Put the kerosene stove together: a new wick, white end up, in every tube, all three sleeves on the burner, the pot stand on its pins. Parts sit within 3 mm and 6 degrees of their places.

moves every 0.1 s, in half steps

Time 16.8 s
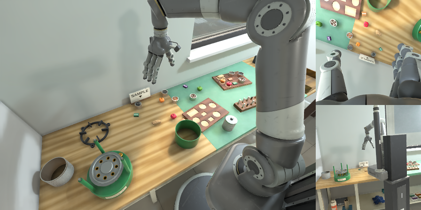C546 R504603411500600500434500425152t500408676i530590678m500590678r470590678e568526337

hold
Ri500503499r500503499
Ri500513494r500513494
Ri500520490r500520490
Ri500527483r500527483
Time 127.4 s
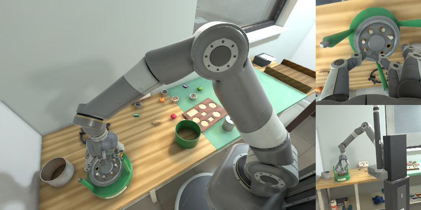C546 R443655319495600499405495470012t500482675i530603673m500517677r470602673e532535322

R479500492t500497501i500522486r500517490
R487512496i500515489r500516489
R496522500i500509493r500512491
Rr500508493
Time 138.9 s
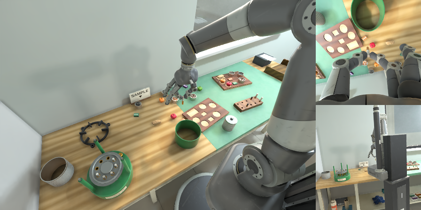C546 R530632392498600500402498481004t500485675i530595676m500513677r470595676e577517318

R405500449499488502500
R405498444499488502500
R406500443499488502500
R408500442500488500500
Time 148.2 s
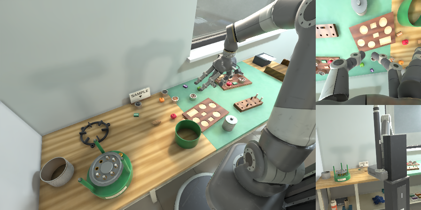C546 R588632418498600499404498473017t500479676i530625657m500519678r470625657e588520328

R603500530501504498500
R604500529501504498500
R605500527501506498500
R607500523501506498500
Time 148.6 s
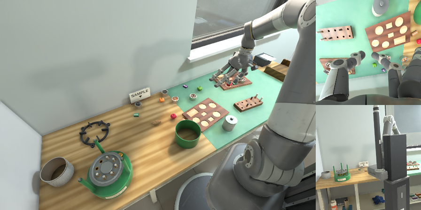C546 R611631424499600499403499477017t500479676i530625657m500519678r470625657e595523334

R606500521501504498500
R606500521501504498500
R605500518501504498500
R607500517501504498500
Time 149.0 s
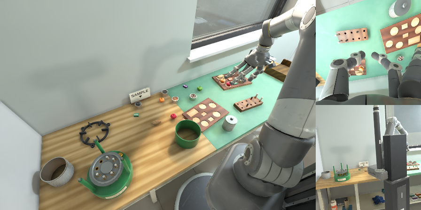C546 R635632428499600499402499480017t500479676i530625657m500519678r470625657e602527341

R608500515501504498500
R607504514501504498500
R604516511501504498500
R602530510
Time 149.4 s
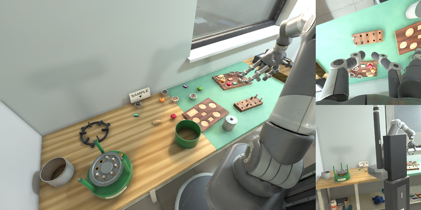C546 R659634431500600499402500482017t500479676i530625657m500519678r470625657e612534348

R591550509
R577570507501502498500
R556586503
R541596502
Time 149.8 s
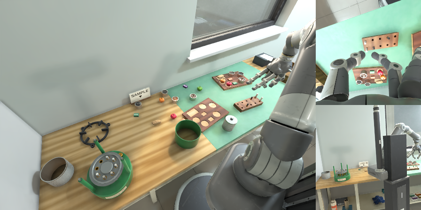C546 R674650432500600499401500483017t500479676i530625657m500519678r470625657e622544355

R524596501
R511586501
R503560499
R498536499
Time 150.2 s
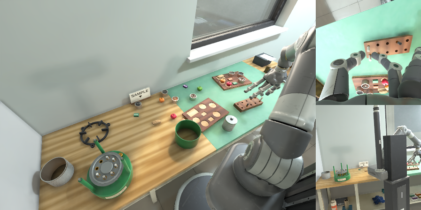C546 R677666432500600499401500483017t500479676i530624657m500519678r470624657e627552360

R498516499
hold
hold
hold
R500500500
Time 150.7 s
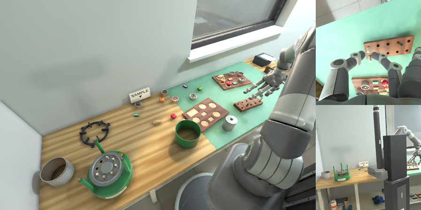C546 R677668432500600500401500483017t500479676i530624657m500519678r470624657e627552360

hold
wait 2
R500514500
R501528498
R501530498
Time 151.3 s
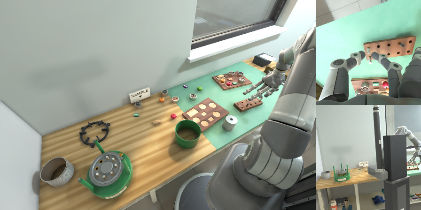C546 R677671432500600499401500483017t500479676i530624657m500519678r470624657e628553361

R498522499
hold
hold
R500500500
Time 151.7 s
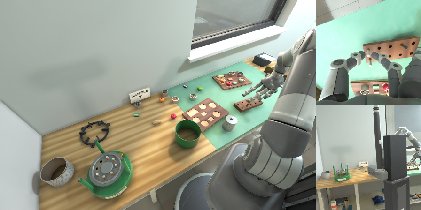C546 R677674432500600500401500483017t500479676i530624657m500519678r470624657e629555362

hold
R500500500t500505500m500496500
Rm500495500
R501498503501500503500t500505500
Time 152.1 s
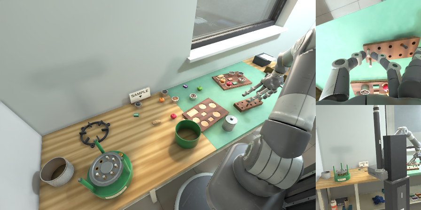C546 R677674432500600500401500483010t500482676i530624657m500515678r470624657e629555362

Rt500505500m500495500
R500500500499500502500t500505500m500495500
Rt500502499m500496499
R500498500499500502500t500506497i500497503m500490495r500497503
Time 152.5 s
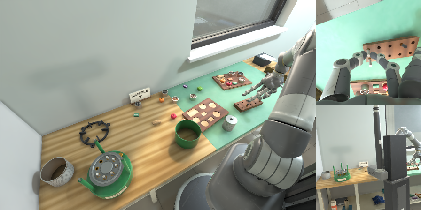C546 R677674432499600499401499483006t500485676i530624657m500514679r470624657e629555362

R500488500t500510495i500493506m500484492r500493506
R500474500t500511495i500493506m500483492r500493506
R500464500t500511495i500492506r500492506
R498456499i500492506m500483493r500492506
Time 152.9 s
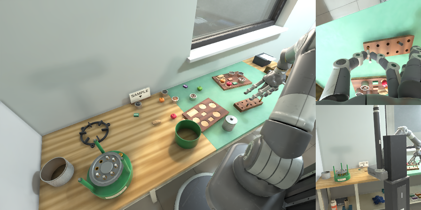C546 R677668432498600499401498483004t500486675i530616665m500513678r470616665e629553361

R494440499i500492506r500492506
R483420498i500492505r500492505
R464410496i500492505r500492505
R447410494
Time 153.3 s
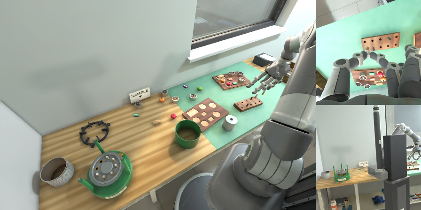C546 R671650432498600500401498483004t500486675i530606671m500513678r470606671e624545356

R430420493i500494504r500494504
R416434490
R403450488
R397462487500502500500i500500499r500500499
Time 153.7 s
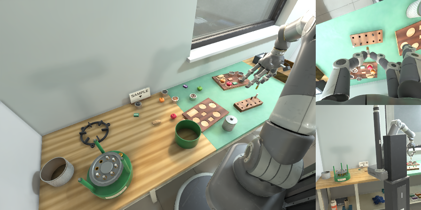C546 R652637430499600500401499483004t500486675i530601674m500513678r470601674e613534348

R396472485
R395478482499502502500i500500499r500500499
R393486481499504502500i500496502r500496502
R394492479497504501500i500494503r500494503
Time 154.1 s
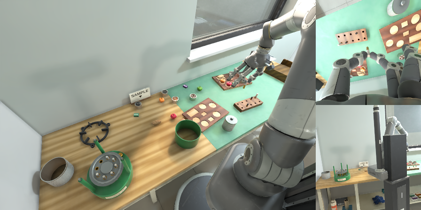C546 R629633426499600500401499486004t500486675i530599674m500513678r470599674e602526340

R393496477497504501500
R393498477499504502500
R392500474499504502500
R393500472499504502500
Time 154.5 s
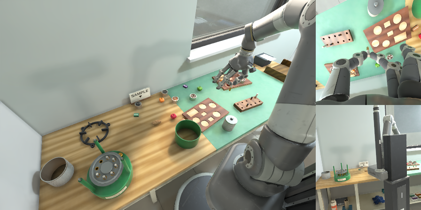C546 R605632420498600500401498489004t500486675i530596676m500513678r470596676e594522332

R396500471499504502500
R397500470500504500500
R396500467500504500500
R394498466499504502500
